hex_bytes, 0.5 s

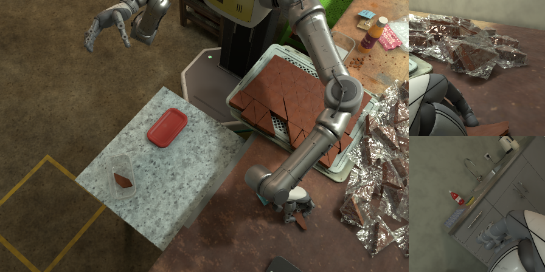R -282 861 717, 7 19 -98, -100 6 -6, 104, tips 9 -10 133, 25 112 135, 7 113 135, -11 113 131. L 339 1134 234, 21 83 -52, -93 1 -36, 13, tips 16 -30 122, 18 -70 123, 7 -47 78, -11 -43 70. Camera 1219, 2 91 42, 100 -2 0

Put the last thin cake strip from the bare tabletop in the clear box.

8008017FF7FF8008000008008008008008008008008008008008008008AE8026F8800800801EB18017F47FB80081D8028008007EF8007F47E1
